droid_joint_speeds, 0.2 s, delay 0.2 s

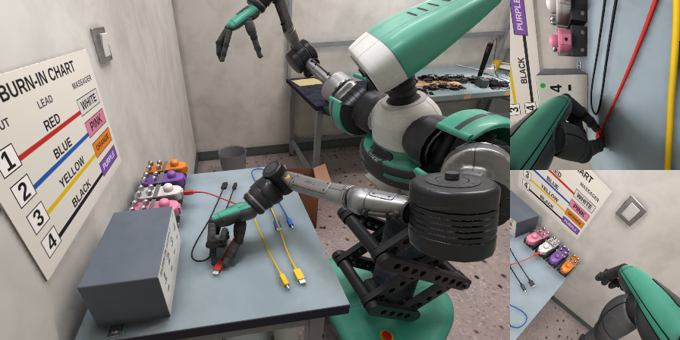R joints 157 63 -85 97 -82 106 -145, 464 -293 368, 0 0 -100, 100 0 0, 96, tips 15 -12 123, 21 106 124, 4 106 125, -13 107 122, -28 104 102. L joints 122 39 -112 112 38 -75 41, 623 154 13, 35 61 -71, -87 50 0, 2, tips 15 -36 125, 15 -62 126, 7 -44 69, -10 -41 61, -21 -40 55. Torso joints 120. Base. Camera 637 606 489, -19 -85 -49, -97 24 -4

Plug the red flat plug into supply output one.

[0.00, 0.00, 0.00, 0.00, 0.00, 0.00, 0.00, 0.00, 0.000, 0.000, 0.000, 0.000, 0.000, 0.000, 0.000, 0.000, 0.000, 0.000, 0.000, 0.000, 0.000, 0.000, 0.000, 0.05, 0.02, 0.05, 0.02, 0.07, -0.03, -0.06, 1.00, 0.000, 0.000, 0.000, 0.000, 0.000, 0.000, 0.000, 0.000, -0.009, 0.000, -0.004, -0.007, -0.001, -0.007, -0.010, 0.000, 0.000, 0.000, 0.00]
